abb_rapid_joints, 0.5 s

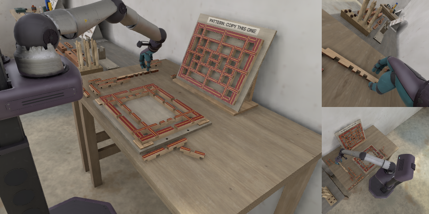R joints -27 86 -13 31 -124 -57 90, 655 382 860, 0 -1 -100, 2 100 -1, 32, tips 15 23 125, 23 70 125, 6 70 125, -10 40 66, -21 39 59. Torso joints 783. Base. Camera -53 -769 1377, 50 70 -50, 82 -57 3
MoveAbsJ [-27.4,85.7,-13.0,31.4,-123.6,-56.7,89.7], vmax, fine, tool0;
g_MoveTo 32.3;
Set_thumb [15.2,22.9,124.7];
Set_index [23.3,69.9,125.1];
Set_middle [6.2,70.5,124.8];
Set_ring [-9.6,40.4,66.1];
Set_little [-20.9,39.2,59.2];
Set_torso [783.0];
Set_base [0.0,0.0,0.0];

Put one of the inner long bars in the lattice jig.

MoveAbsJ [-27.1,87.9,-13.1,28.9,-123.6,-57.2,89.5], vmax, fine, tool0;
g_MoveTo 32.0;
Set_index [23.3,70.0,125.0];
Set_middle [6.2,70.6,124.8];
Set_ring [-9.6,40.4,66.3];
Set_little [-21.1,39.2,58.7];
